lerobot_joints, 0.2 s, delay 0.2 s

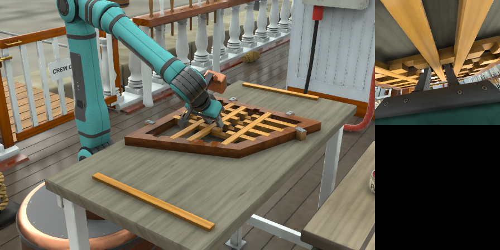R joints 30 -9 122 41 76 -110, 533 -106 35, 26 59 -77, -91 41 0, 33. Camera 742 -1417 625, -20 89 -41, 98 22 -1
{"j1.pos": 29.8, "j2.pos": -8.8, "j3.pos": 122.3, "j4.pos": 41.3, "j5.pos": 75.7, "j6.pos": -109.9, "grip.pos": 30}

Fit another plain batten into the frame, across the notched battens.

{"j1.pos": 31.2, "j2.pos": -10.1, "j3.pos": 120.0, "j4.pos": 41.0, "j5.pos": 77.4, "j6.pos": -106.9, "grip.pos": 30}
